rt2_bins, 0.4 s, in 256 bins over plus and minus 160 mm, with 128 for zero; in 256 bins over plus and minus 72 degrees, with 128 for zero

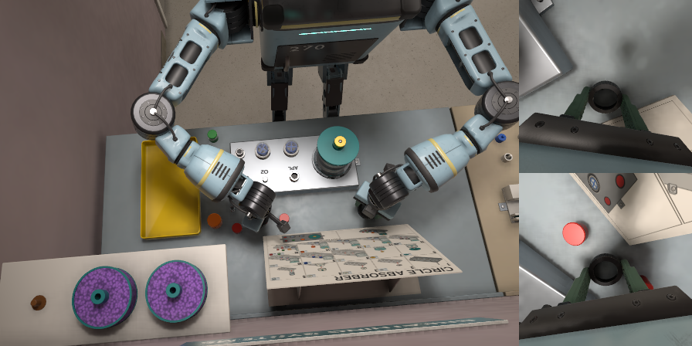R 509 -215 15, 0 0 -100, 87 -49 0, 55. L 510 102 14, 0 1 -100, 64 77 1, 54. Base. Camera 736 -205 1133, -31 0 -95, 7 100 -2

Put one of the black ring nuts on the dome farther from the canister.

0 119 129 158 128 128 130 144 128 128 128 128 128 128 144 128 128 128
